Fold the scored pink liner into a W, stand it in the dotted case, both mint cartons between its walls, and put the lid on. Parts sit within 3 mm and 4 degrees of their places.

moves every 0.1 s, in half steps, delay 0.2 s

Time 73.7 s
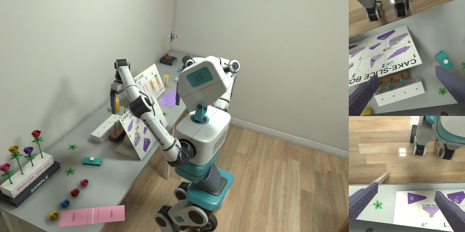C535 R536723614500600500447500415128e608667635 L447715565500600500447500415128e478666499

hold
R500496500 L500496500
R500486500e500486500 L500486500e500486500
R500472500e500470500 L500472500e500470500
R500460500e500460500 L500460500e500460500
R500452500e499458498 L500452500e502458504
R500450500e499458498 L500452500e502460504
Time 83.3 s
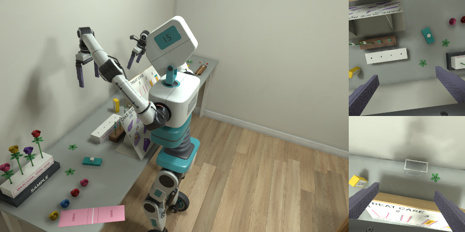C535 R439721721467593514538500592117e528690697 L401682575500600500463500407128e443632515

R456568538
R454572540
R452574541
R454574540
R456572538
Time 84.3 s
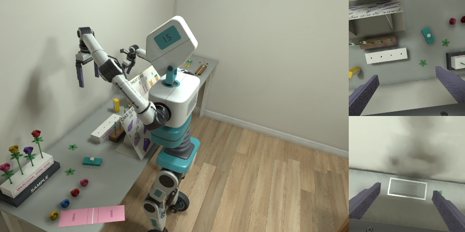C535 R420754738467593513538500592117e506699690 L401682575500600500463500407128e443632515

hold
hold
R500506500500500500493
R500516502
R500528500
R498534500
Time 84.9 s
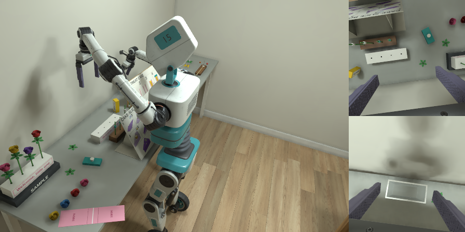C535 R419757738467593514538500592113e505700689 L401682575500600500463500407128e443632515

R498528500
R500520500
R500510500
R500504500500500500486
hold
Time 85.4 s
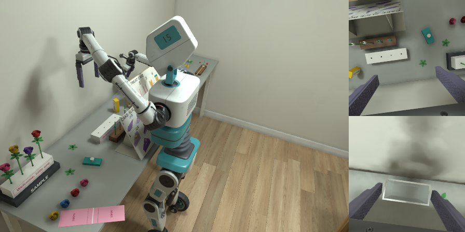C535 R419763738467593514538500592110e505703689 L401682575500600500463500407128e443632515

R500502500
hold
hold
R500500500500500500497
hold
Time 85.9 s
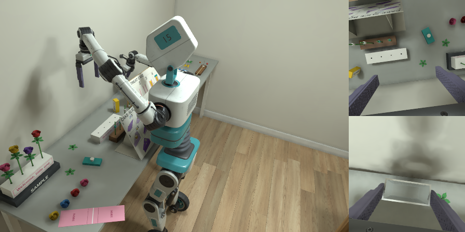C535 R419764738467593514538500592097e505703689 L401682575500600500463500407128e443632515

hold
R503494497
R507490494
R515488486
R525490477
R531496474
R529502474
R520508481
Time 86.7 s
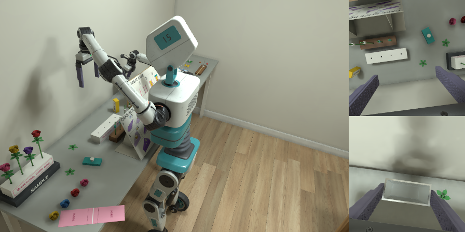C535 R423762734467593514539500592097e515704693 L401682575500600500463500407128e443632515

R510510489
R503508497
hold
hold
R500500500
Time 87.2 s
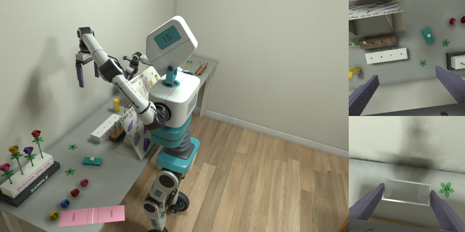C535 R427764731467593514538500592097e519705694 L401682575500600500463500407128e443632515

hold
hold
R500500500500500500516
hold
hold
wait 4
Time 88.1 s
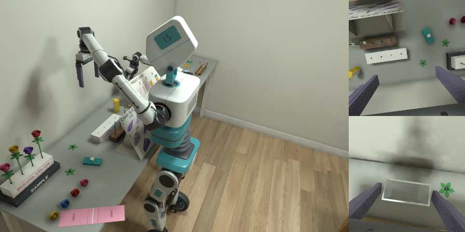C535 R427764731467593514538500592113e519705694 L401682575500600500463500407128e443632515

hold
R500494500
R500484500
R500466498500502500500
R501452496500504498500
R501438485497506497500
R497428470495508495491
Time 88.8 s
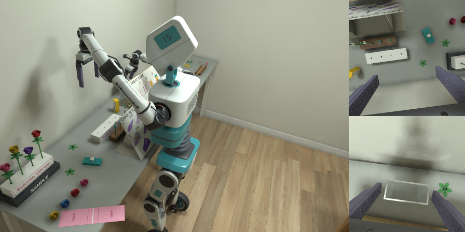C535 R427757731468594514540500592113e519702694 L401682575500600500463500407128e443632515

R496422451492512494500
R494420435490516492500
R494422425490516492500
R494428419492516492500
R493438413492518492500
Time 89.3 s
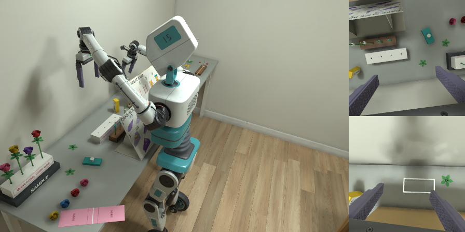C535 R426736717474596511551504586104e513695693 L401682575500600500463500407128e443632515

R492448407491518490500
R492460401491516490500
R493470395492516492500e469468483
R492478391492518492500e476454485
R492482391491518490500e472448480
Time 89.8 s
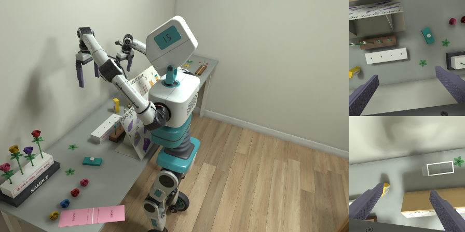C535 R425723690484598508564505576104e504688689 L401682575500600500463500407128e443633516

R491484389491518490500e465448474
R491484389491518490500e463446468
R489482389494518491500e464444464
R490482393494518491500e459456459
R493486403494516491500e463462458
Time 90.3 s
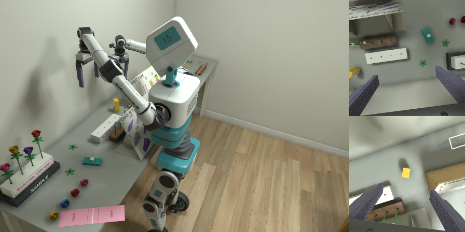C535 R423718660494600504577503564104e495673681 L401682575500600500463500407128e443633516

R494488419494512493500e468472463
R496490441497508495500e476482471
R497494462497506497500
R498498482
hold
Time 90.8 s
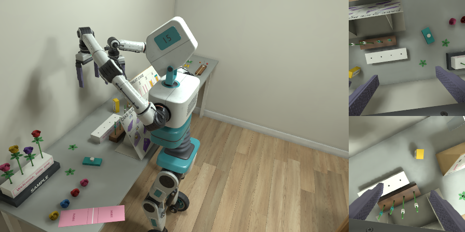C535 R421715640500600500584499555104e487666672 L401682575500600500463500407128e443633516

hold
hold
B495500506
B486500518
B476499531
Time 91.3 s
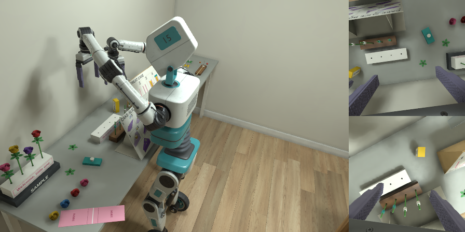C535 R421715638500600500583500556104e486666671 L401682573500600500465500406128e444633515

R503496495 B467499543
L503498495 B460498553
R502498498 B453497562
R502498498 B448497568
R502498498 B445497573
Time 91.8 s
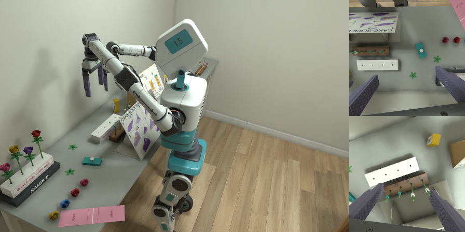C535 R428715610501600500571500571104e486666657 L421682542500600500483500401128e471633495

B443496575
L500500500 B443496575
B445496573
B449496568
B454497562
